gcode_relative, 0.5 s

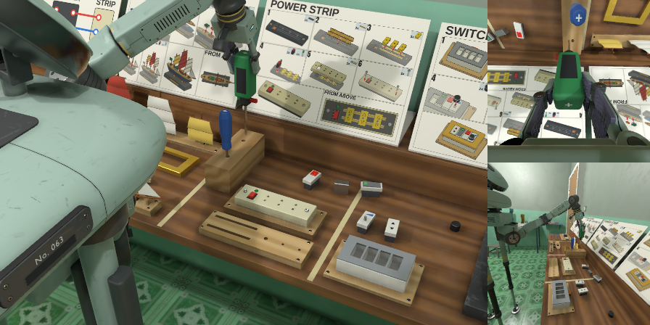R 808 -1 287, 40 -2 -92, 3 100 0, 41. Base. Camera -268 -514 795, 75 36 -55, 43 -90 -1

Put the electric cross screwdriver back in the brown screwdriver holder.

G91 G1 X8.7 Y11.0 Z-11.4 A0.0 B-0.3 C-0.4 S31.9
